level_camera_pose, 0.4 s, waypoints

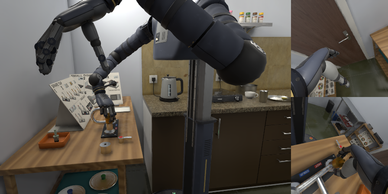R -196 308 864, -1 100 0, 63 1 -78, 41, tips 15 18 124, 24 75 125, 7 75 125, -10 40 66, -22 39 59. L -146 16 376, 0 100 0, 94 0 35, 96, tips 15 12 123, 21 -106 124, 4 -106 125, -13 -107 122, -28 -104 102. Base. Camera 392, 0 22 98, 100 1 0
R451577466499600500563501422041t500500500i500500500m500500500r500500500l500500500 L464504344500600500594500535096t500500500i500500500m500500500r500500500l500500500 B500500500

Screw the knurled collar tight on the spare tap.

R451577466500600500600500500041m500499500l500500499
